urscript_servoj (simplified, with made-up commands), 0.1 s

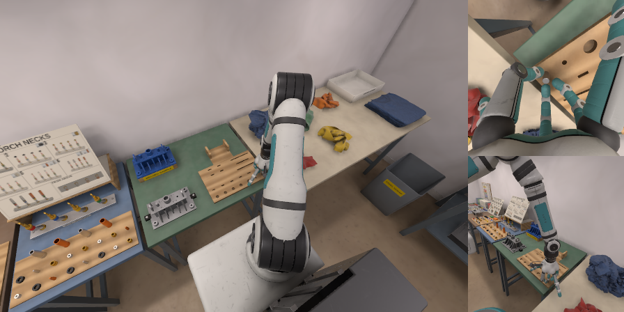R joints 35 50 109 0 20 -36, 447 -275 840, 0 0 -100, 100 1 0, 23, tips 0 -19 146, 112 -37 129, 12 16 147, -12 16 147, -113 -37 129. Torso joints 793. Base. Camera 9 149 1733, 54 -30 -79, -48 -88 0
servoj([0.6188, 0.8753, 1.9083, 0.0006, 0.3576, -0.6244])
rq_move(218)
set_thumb([0.000, -0.019, 0.146])
set_index([0.112, -0.037, 0.129])
set_middle([0.012, 0.016, 0.147])
set_ring([-0.012, 0.016, 0.147])
set_little([-0.113, -0.037, 0.129])
set_torso([0.793])
set_base([0.000, 0.000, 0.0000])

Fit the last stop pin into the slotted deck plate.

servoj([0.6184, 0.9005, 1.8967, -0.0002, 0.3437, -0.6318])
set_thumb([0.000, -0.020, 0.146])
set_index([0.113, -0.037, 0.129])
set_middle([0.011, 0.015, 0.146])
set_base([0.000, 0.000, -0.0001])
